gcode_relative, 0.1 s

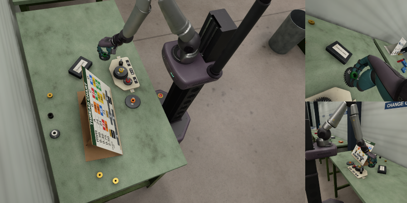R 430 -231 111, 0 0 -100, 74 -68 0, 18, tips 16 29 124, 24 62 125, 5 61 125, -10 42 56, -22 42 51. Base. Camera 723 669 1335, -32 -37 -87, -91 37 18

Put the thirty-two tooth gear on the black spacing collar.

G91 G1 X-20.2 Y7.1 Z2.0 A0.0 B0.2 C-2.0 S3.6
